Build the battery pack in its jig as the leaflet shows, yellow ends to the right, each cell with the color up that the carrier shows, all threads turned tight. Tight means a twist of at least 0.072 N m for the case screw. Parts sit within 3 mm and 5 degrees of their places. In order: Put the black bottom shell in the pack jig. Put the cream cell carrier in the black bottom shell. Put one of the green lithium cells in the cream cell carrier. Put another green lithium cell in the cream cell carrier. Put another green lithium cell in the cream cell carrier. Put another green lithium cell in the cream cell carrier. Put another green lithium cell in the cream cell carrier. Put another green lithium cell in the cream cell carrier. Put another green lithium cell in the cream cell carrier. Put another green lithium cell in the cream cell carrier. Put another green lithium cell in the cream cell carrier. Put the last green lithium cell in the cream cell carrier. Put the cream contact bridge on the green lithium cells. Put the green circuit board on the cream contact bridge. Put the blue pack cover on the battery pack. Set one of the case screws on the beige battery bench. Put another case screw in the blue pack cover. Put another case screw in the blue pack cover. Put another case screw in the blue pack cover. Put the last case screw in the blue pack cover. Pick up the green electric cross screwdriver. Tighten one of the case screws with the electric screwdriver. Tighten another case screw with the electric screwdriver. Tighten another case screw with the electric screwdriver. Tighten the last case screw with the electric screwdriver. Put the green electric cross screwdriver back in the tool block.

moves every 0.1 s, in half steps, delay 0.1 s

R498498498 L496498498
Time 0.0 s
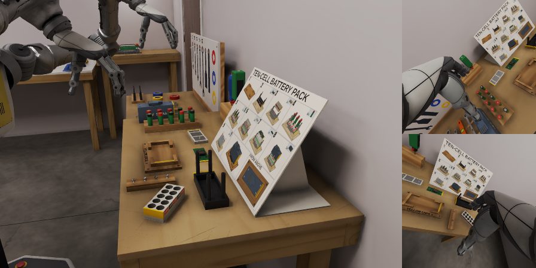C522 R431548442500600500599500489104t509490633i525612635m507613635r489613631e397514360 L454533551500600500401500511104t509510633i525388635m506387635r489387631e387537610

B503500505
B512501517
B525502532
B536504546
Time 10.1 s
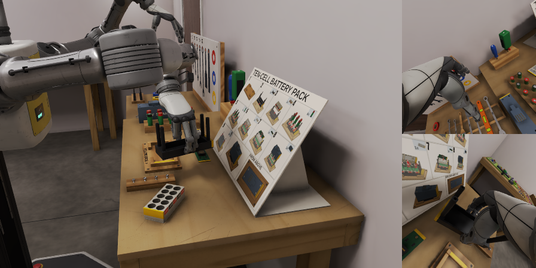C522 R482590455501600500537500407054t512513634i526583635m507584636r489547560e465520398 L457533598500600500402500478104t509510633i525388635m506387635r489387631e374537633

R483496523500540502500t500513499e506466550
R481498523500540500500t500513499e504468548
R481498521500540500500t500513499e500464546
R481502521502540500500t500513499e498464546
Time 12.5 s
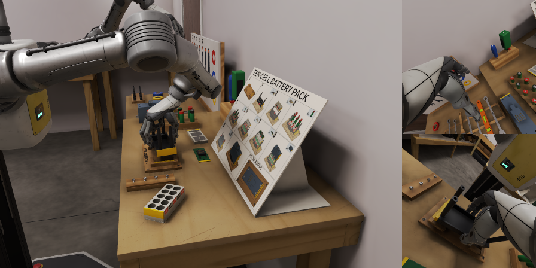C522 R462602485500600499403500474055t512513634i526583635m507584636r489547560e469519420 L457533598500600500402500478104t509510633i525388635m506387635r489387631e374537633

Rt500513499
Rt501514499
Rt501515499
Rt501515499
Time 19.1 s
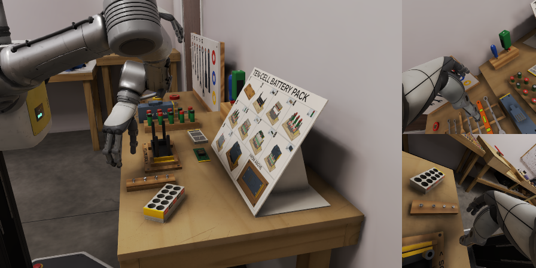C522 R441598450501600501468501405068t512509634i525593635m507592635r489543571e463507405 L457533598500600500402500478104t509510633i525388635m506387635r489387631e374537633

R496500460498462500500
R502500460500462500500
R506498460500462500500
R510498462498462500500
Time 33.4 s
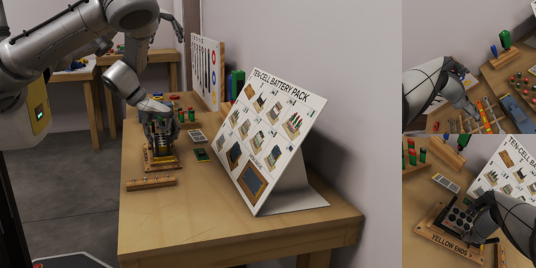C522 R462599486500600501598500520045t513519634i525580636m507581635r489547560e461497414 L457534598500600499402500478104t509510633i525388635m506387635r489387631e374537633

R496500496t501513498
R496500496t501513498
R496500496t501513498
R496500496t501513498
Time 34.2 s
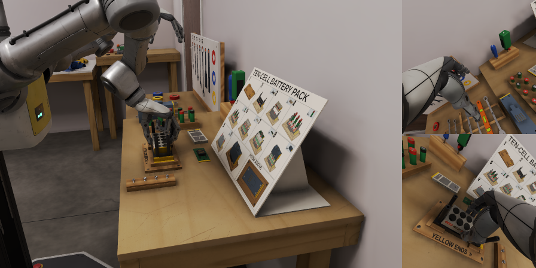C522 R461600485500600501598500520045t513519634i525580636m507581635r489547560e461498414 L457533598500600500402500478104t509510633i525388635m506387635r489387631e374537633

R500500498t501512498
R500500500t501513498
Rt501513498
R498498500t501513498
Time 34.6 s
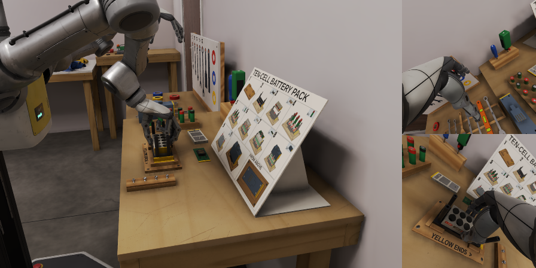C522 R462600486500600501598500520046t513519634i525580636m507581635r489547560e461498414 L457533598500600500402500478104t509510633i525388635m506387635r489387631e374537633

Rt501513498
Rt501513498
Rt501513498
R498500498t501513498
R498502498t501513498
R498510498498500498500t501513498
R498518498t501513498
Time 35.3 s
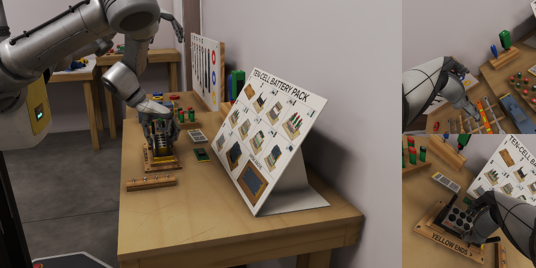C522 R462600486500600501598500520045t513519634i525580636m507581635r489547560e461498415 L457533598500600500402500478104t509510633i525388635m506387635r489387631e374537633

R496516500498500498500t501513498
R498506498t501513498
Rt501513498
Rt501513498
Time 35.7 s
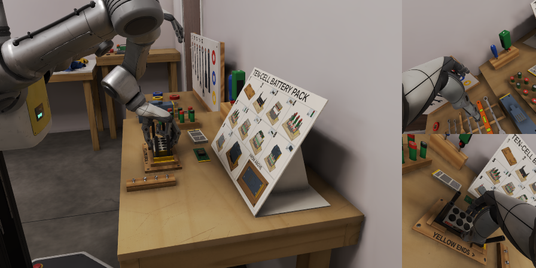C522 R462603486501600500598499520045t513519634i525580636m507581635r489547560e462500417 L457533598500600500402500478104t509510633i525388635m506387635r489387631e374537633

Rt500510499i500494499m500495499
Rt500503500i500498500m500498500
Rt500499500i500501500m500501500
hold
Ri500501500m500502500
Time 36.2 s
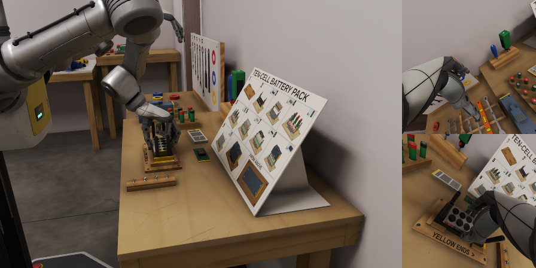C522 R462603486501600500598499520048t513517634i525581636m507581636r489547560e462500417 L457533598500600500402500478104t509510633i525388635m506387635r489387631e374537633

Rt500499500i500501500
Rt500497500i500503500m500503500
Rt499494500i500507500m500507500r500498503
Ri500507500r500497507
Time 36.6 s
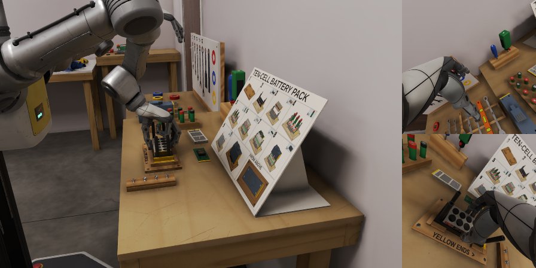C522 R462603486501600500598499520054t513515634i525585636m507585636r489547561e462500417 L457533598500600500402500478104t509510633i525388635m506387635r489387631e374537633

Rt500497500r500497507
Rr500498507
Rr500499505
R498494498
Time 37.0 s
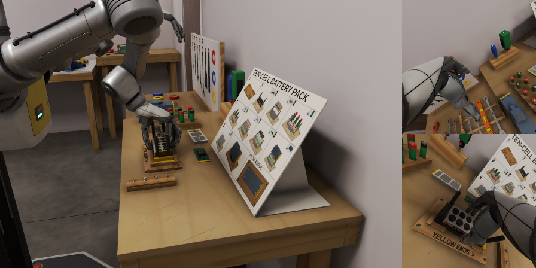C522 R462603486501600500598499520062t512512634i525589636m507590636r489543569e462500417 L457533598500600500402500478104t509510633i525388635m506387635r489387631e374537633

R498474498
R498454498e480464489
R498462498e484470489
hold
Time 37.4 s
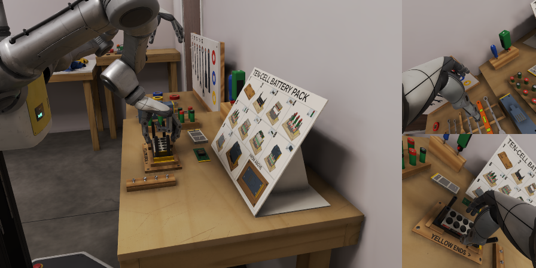C522 R461596486502600500598499520062t512512634i525590636m507590636r489543571e459495415 L457533598500600500402500478104t509510633i525388635m506387635r489387631e374537633

hold
hold
hold
hold
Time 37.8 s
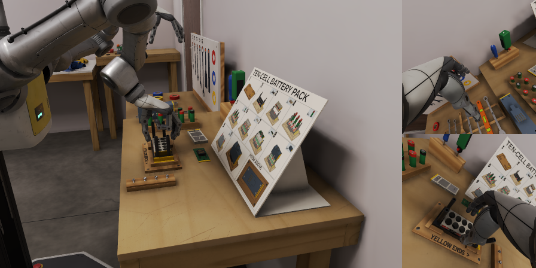C522 R462597486501600500598499520062t512512634i525590636m507590636r489543571e459495415 L457533598500600500402500478104t509510633i525388635m506387635r489387631e374537633

Rt500498500i499504500m499495498
Rt498492501i496511501m498480488
Rt497484500i494518500m499465470
Rt497483500i494517499m500464457
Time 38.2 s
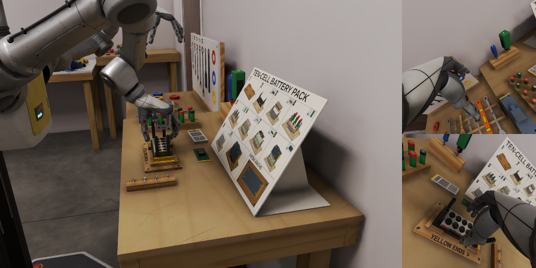C522 R462596486501600500598499521065t511504635i522601637m504569623r489543571e459495415 L457533598500600500402500478104t509510633i525388635m506387635r489387631e374537633

Rt498486498i494511497m503478459
Ri496505498m503492476
Ri498502499m500497492
Rm500500496
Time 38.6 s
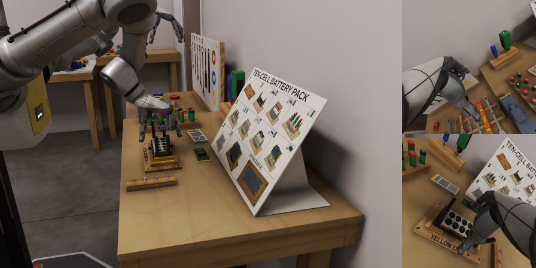C522 R462596486501600500598499520073t509490633i516612634m507547583r489543571e459495415 L457533598500600500402500478104t509510633i525388635m506387635r489387631e374537633

hold
hold
hold
hold
R498482502t501504501i500495501
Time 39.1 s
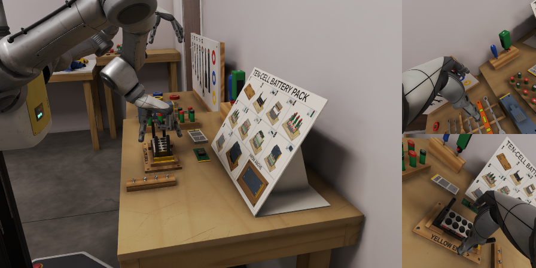C522 R462596486501600500598499521074t509490633i516612634m507547581r489543571e459495415 L457533598500600500402500478104t509510633i525388635m506387635r489387631e374537633

R498464506500498500500t501508501i500491501
R495454516500494500500t502510501i500488501
R495454526500490500500t502511500i500489500
R494456538500486500500t502510500i500489500
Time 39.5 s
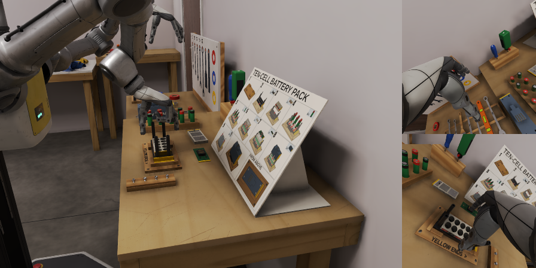C522 R461588489501600500597499524057t510500634i516600635m507547581r489543571e457490414 L457533598500600500402500478104t509510633i525388635m506387635r489387631e374537633

R492460546500484500500t502511500i500489500
R492472544500486502500t502511500i500489500
R492484540502486502500t502511500i500489500
R494492538502486500500t502510500i500489500e501498524
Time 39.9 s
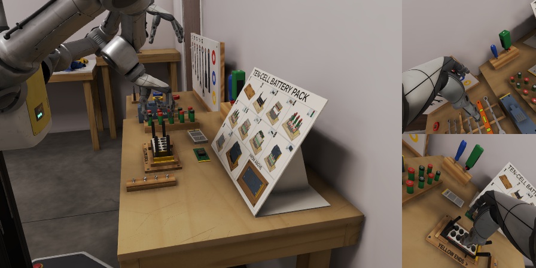C522 R460582499501600499594500534037t513513634i516586635m507547581r489543571e455487418 L457533598500600500402500478104t509510633i525388635m506387635r489387631e374537633

R492494540502486500500t502509500i500489500
R492496544500486500500t501508500i500489500
R490498548502484500500t501507500i500496500
R492500556502480500500t501507500i500496500
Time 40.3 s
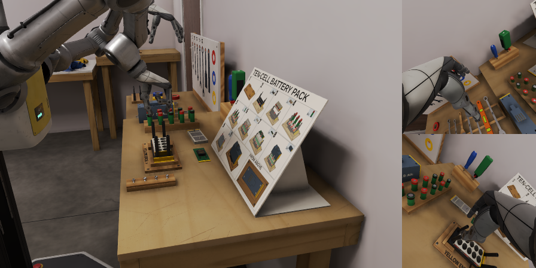C522 R459582507501600499590500543022t514523634i516575635m507547580r489543571e456487423 L457533598500600500402500478104t509510633i525388635m506387635r489387631e375537633

R491504564502478500500t499500500i500497500
R489508568500476500500t500506499i501489498m500500497r500501498
R489510568502476500500t500501500i500499500m499500500r500500501
R489512566502478500500t500501500i499501500r500500501e508520548
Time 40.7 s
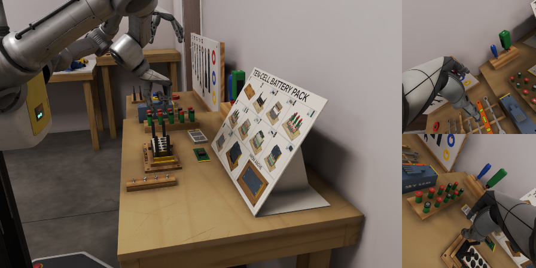C522 R457583521500600499582500557014t515527634i517568635m507547579r489544570e457490432 L457533598500600500402500478104t509510633i525388635m506387635r489387631e375537633

R489516566502478500500t500506499i500497499m500500501r499500500e506522550
R489518566502478500500t500500501i499502500r500500501
R489520564502478500500t500501500i500499500r500501500
R491518558502480500500i500504501r500500501
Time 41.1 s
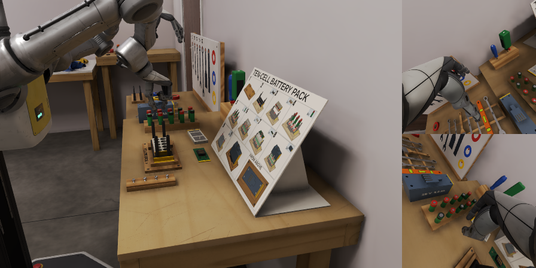C522 R455587535500600499572500569011t515530634i517569634m507547580r489543571e458494442 L457533598500600500402500478104t509510633i525388635m506387635r489387631e375537633

R492518552502482500500i500502501
R492516544502484500500
R492512536502486500500
R495506520
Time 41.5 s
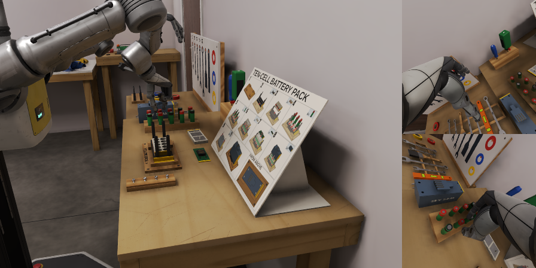C522 R454591547500600500562501579014t515530634i517571636m507547580r489544572e459501452 L457533598500600500402500478104t509510633i525388635m506387635r489387631e375537633

R498502506
hold
hold
R498512496
R498526496
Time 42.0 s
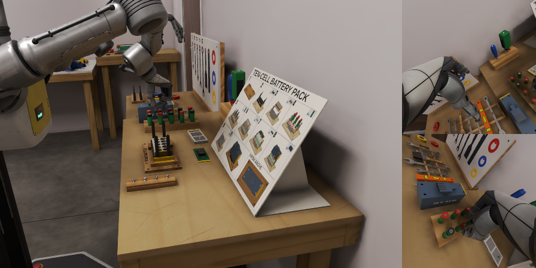C522 R453592548500600500561500579014t515530634i517571636m507547580r489544572e460502453 L457533598500600500402500478104t509510633i525388635m506387635r489387631e375537633

R498528496
R498520498
R498512498
hold
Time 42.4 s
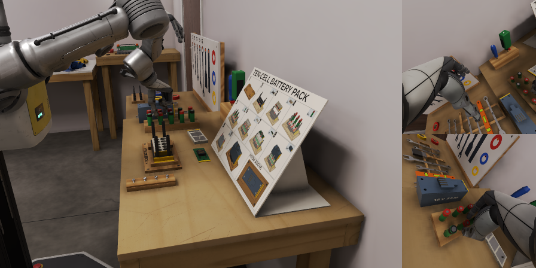C522 R453597548500600500561500579014t515530634i517571636m507547580r489544572e460505454 L457533598500600500402500478104t509510633i525388635m506387635r489387631e375537633

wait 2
Rt500502501i500496500
Rt501506501i500494500
Rt501509501i500494500
Rt501506500i500494500
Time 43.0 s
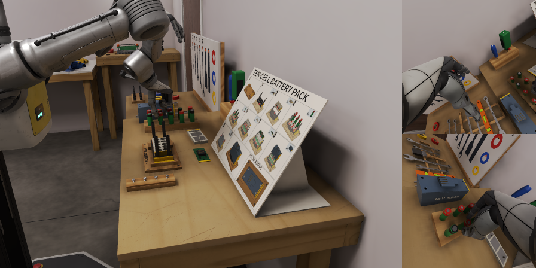C522 R454598548500600500561500579010t515531635i517569636m507547580r489544572e460505454 L457533598500600500402500478104t509510633i525388635m506387635r489387631e375537633

Rt500502499i500497499
Rt500507497i501491497m500500499r500500498
Rt501513495i502486495m500500496r500500497
Rt502517495i503485495
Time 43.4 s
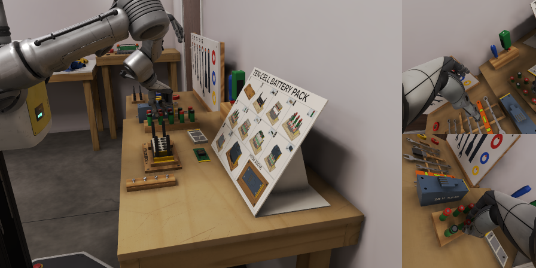C522 R454598548500600500561500579005t516535634i517565635m507547579r489544571e460505454 L457533598500600500402500478104t509510633i525388635m506387635r489387631e375537633

R498494498t502517494i503484494r500500497
R498490498t502517494m500500497r500500497
R498480498t501517495i502483494m500500497r500500497
R498468496t501517495m500500497r500500497
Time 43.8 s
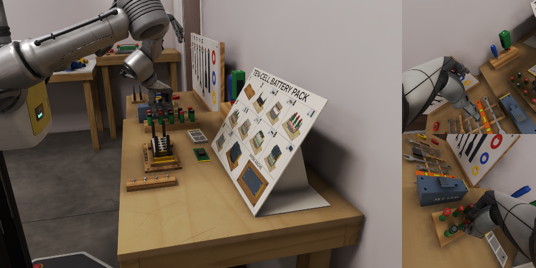C522 R454596548500600500561500579004t516536634i518564635m507547575r489544567e460504453 L457533598500600500402500478104t509510633i525388635m506387635r489387631e375537633

R499456486500504500500t501517495m500500497r500501497
R503450468500510500500t502517494i503484494m500500497r500501497
R506442446500520500500t502517494m500500497r500501497e490452458
R511438424500528500500t501517494m500500497r500501497e487444443
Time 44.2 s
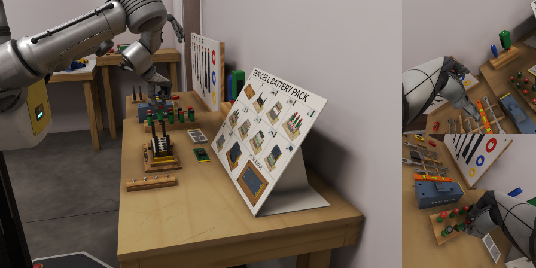C522 R454589545500600500564500577004t516536634i517564635m507547572r489544564e459499450 L457533598500600500402500478104t509510633i525388635m506387635r489387631e375537633

R512438410500534500500t501517495m500501497
R514442403500538500500t501517495r500501498
R514448401498538500500t501517495r500501499
R515456399498538500500t501517494
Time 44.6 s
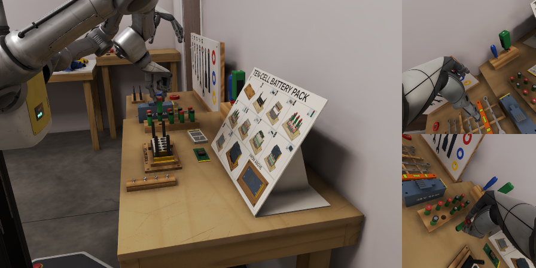C522 R457577528500600502579499561004t516536634i518564635m507548568r489545561e456488436 L457533598500600500402500478104t509510633i525388635m506387635r489387631e374537633

R514466407498536500500t501517494r500501500e479468437
R512476416498532500500t501517494e480476449
R509486430498528502500t501517494e486484459
R509492438498524502500t501517495
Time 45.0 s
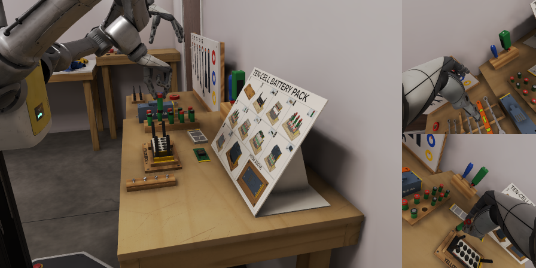C522 R460569510500600502592499539004t516536634i518564635m507548568r489547560e452481422 L457533598500600500402500478104t509510633i525388635m506387635r489387631e374537633

R508504446498522500500t501517495
R506522454498518500500t501517495
R503540468498512500500t502517494
R501556484t502517494
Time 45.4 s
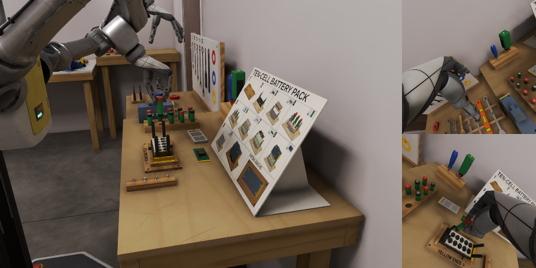C522 R462572498500600501597500523005t516536634i518564635m507548568r489547560e451481415 L457533598500600500402500478104t509510633i525388635m506387635r489387631e374537633

R500564494t502517494
R498564498t502517495
R496550498t502517495
Rt502517495
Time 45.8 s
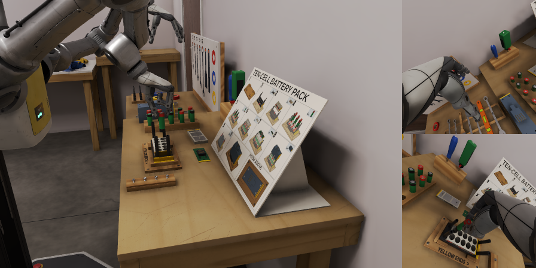C522 R462583497500600500598500522004t516536634i518564635m507548568r489547560e455487419 L457533598500600500402500478104t509510633i525388635m506387635r489387631e374537633

R498504496t502517494
Rt502517494
R498498498t502517494
R498504498500500498500t502517495
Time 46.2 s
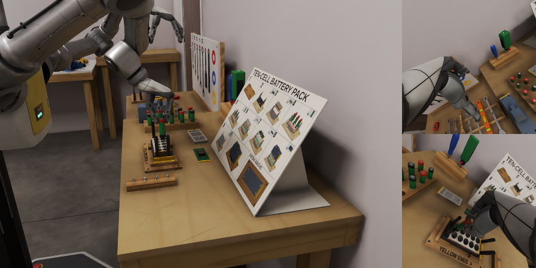C522 R462587496500600500598500522004t516536634i518564635m507548568r489547560e457488420 L457533598500600500402500478104t509510633i525388635m506387635r489387631e374537633

R498516498500500494500t502517495e503504520
R496528498500500494500t502517495
R496538498t502517494
R496536498t502517494
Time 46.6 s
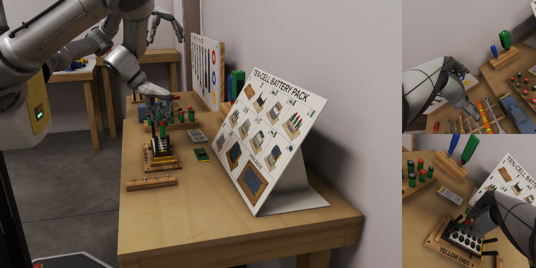C522 R462590497503600500598497522004t516536634i518564635m507548568r489547560e457489424 L457533598500600500402500478104t509510633i525388635m506387635r489387631e374537633

R498520496t502517494
hold
R498498498
hold
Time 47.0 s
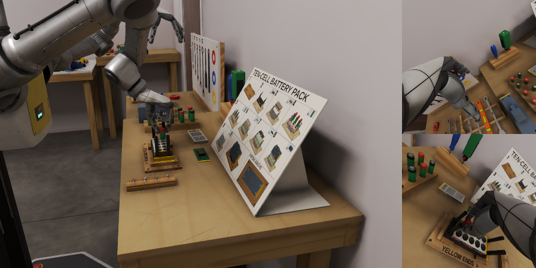C522 R462595496503600500598497522004t516536634i518564635m507548568r489547560e459493426 L457533598500600500402500478104t509510633i525388635m506387635r489387631e374537633

Rt501509498i501492498
Rt500500501i500499500
Rt500499500i500501500
hold
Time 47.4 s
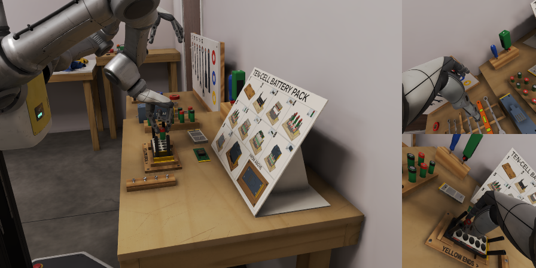C522 R462595497503600500598497522007t516534635i517566636m507548568r489547560e459493426 L457533598500600500402500478104t509510633i525388635m506387635r489387631e374537633

Rt500500499i500501499
Rt500499500
Rt499495500i499505500m500500501
Ri499506500m500501504r500498505
Rt499497500i499504501m500500505
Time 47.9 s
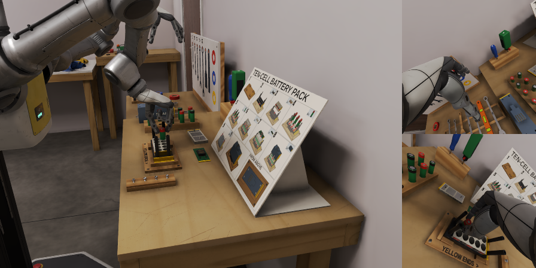C522 R462595497503600500598497522009t516532634i517567635m507548568r489547560e459493426 L457533598500600500402500478104t509510633i525388635m506387635r489387631e374537633

Ri500502500m500499508r500499506
R498488498r500499506
R498468498m500500504r500499505
R500450508500496500500m499500502r500499504
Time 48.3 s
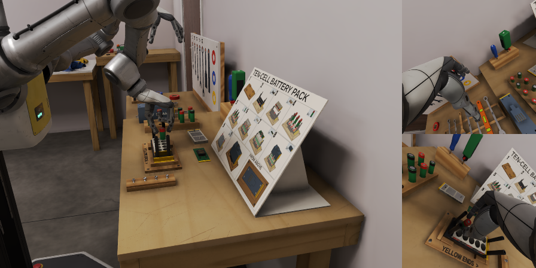C522 R462594497503600500598497522014t515529634i517572635m507547576r489545567e459492426 L457533598500600500402500478104t509510633i525388635m506387635r489387631e374537633

R505440526500490500500m499500502
R512450553500482500500i499499500
R518472581500470500500m500500502e499500530
R522496599500464502500e510518546
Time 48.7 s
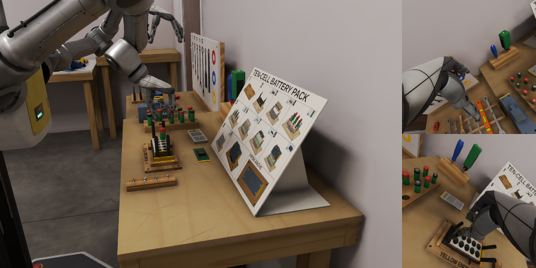C522 R463583505503600500595497531014t515529634i517572635m506547578r489544571e456487426 L457533598500600500402500478104t509510633i525388635m506387635r489387631e374537633

R523510605502462502500m500500502e518534553
R523520605502462502500
R521522603502460500500
R521524603502460500500
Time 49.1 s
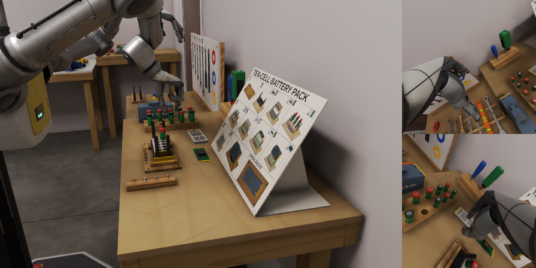C522 R468586527501600500583499556014t515529634i516572635m507547580r489544571e459495438 L457533598500600500402500478104t509510633i525388635m506387635r489387631e375537633

R521524603502462500500
R520522595502466502500
R517518577502472502500
R512512551504480500500
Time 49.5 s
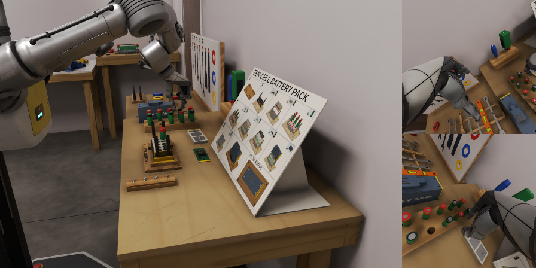C522 R473590548500600499566501575014t515529634i516572635m507547580r489544571e462506449 L457533598500600500402500478104t509510633i525388635m506387635r489387631e375537633

R503506520
hold
hold
hold
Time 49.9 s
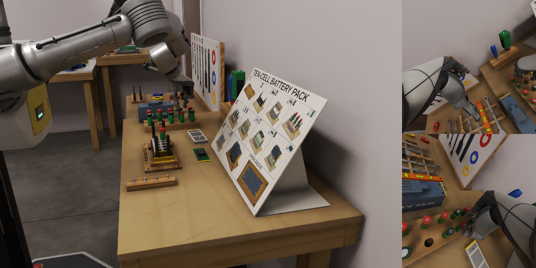C522 R474591552500600500561500579014t515529634i516572635m507547580r489544571e463509451 L457533598500600500402500478104t509510633i525388635m506387635r489387631e375537633

R498514498500500500500
R498526498
R498528498
R500520496
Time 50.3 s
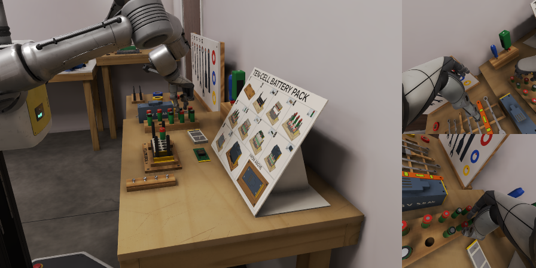C522 R474594552500600500561500579014t515529634i516572635m507547580r489544571e463510451 L457533598500600500402500478104t509510633i525388635m506387635r489387631e375537633

R498512496
hold
hold
hold
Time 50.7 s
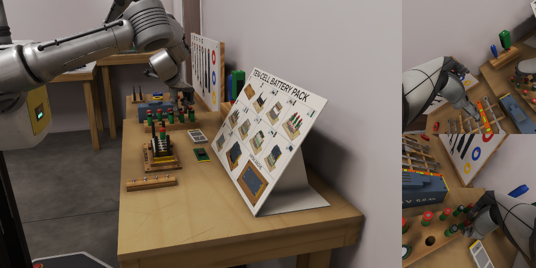C522 R474598552500600500561500579014t515529634i516572635m507547580r489544571e464512452 L457533598500600500402500478104t509510633i525388635m506387635r489387631e375537633

Rt500504500i500496500
Rt501506500i501495500
Ri501495500
Rt501505500i501494500
Rt501505500i500495500
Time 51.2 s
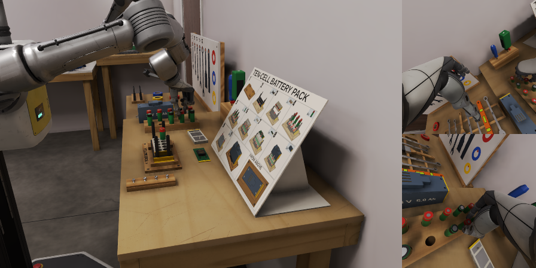C522 R474598552500600500561500579007t516534635i517567636m506547580r489544571e464512452 L457533598500600500402500478104t509510633i525388635m506387635r489387631e375537633

Rt500506498i500494498m500500499
Rt501512496i501489496m500500496r500500497
Rt501515494i502486494
R498496498t501516495i502486495r500500497
R498490498t501516495i502485495m500500497r500500497
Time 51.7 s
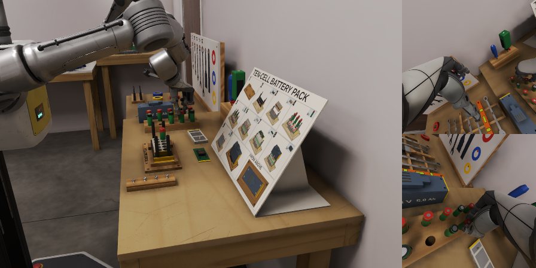C522 R474598552500600500561500579004t516536634i517565635m507548577r489544569e464512452 L457533598500600500402500478104t509510633i525388635m506387635r489387631e375537633

R498478498t501516495m500500497r500500497
R498466498t501516495m500500497r500501497
R497454488500502500500t501516495m500500497r500501497e494474492
R495442472500508500500t501516494i503485494m500500497r500501497
